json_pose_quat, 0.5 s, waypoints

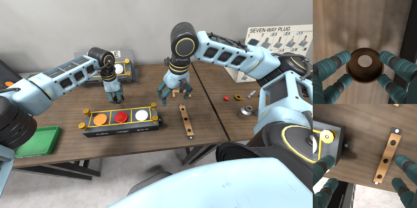R 373 -220 161, 0 0 -100, -4 -100 0, 79, tips 19 -48 131, 19 48 131, -19 48 131, -19 -48 131. L 551 -9 63, 0 0 -100, -97 24 0, 36, tips 19 26 130, 19 -26 131, -19 -26 131, -19 27 131. Base. Camera 122 -32 525, 54 -24 -80, -41 -91 0
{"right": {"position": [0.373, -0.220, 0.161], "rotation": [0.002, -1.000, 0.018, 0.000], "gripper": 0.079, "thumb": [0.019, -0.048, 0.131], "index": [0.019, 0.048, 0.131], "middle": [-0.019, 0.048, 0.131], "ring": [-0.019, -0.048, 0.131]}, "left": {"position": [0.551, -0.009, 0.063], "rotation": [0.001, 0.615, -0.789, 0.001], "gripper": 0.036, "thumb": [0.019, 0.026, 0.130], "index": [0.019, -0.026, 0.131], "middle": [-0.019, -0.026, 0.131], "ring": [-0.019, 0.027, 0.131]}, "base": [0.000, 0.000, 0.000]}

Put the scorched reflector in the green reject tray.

{"right": {"gripper": 0.080}, "left": {"position": [0.533, 0.101, 0.143], "rotation": [0.000, 0.731, -0.682, -0.001], "gripper": 0.022, "thumb": [0.019, 0.019, 0.129], "index": [0.019, -0.014, 0.128], "middle": [-0.019, -0.015, 0.128], "ring": [-0.019, 0.014, 0.128]}}
